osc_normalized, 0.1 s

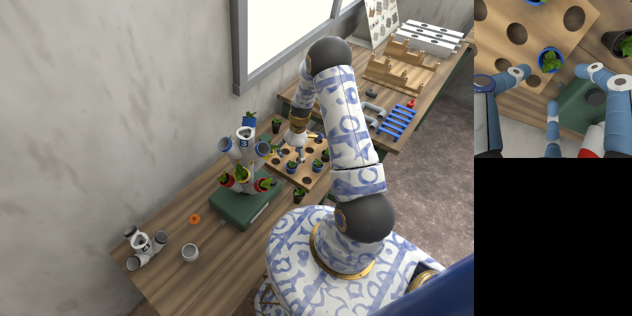R 390 -309 136, -1 1 -100, -7 100 1, 66, tips 0 -41 146, 35 20 146, -35 20 146. Base. Camera 69 360 980, 44 -47 -77, -75 -66 -3

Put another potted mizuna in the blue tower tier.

[0.003, 0.004, -0.012, 0.000, 0.000, 0.000, 0.07, 0.000, 0.000, 0.000, 0.000, 0.000, 0.000, 0.000, 0.000, 0.000, 0.000, 0.000, 0.000]
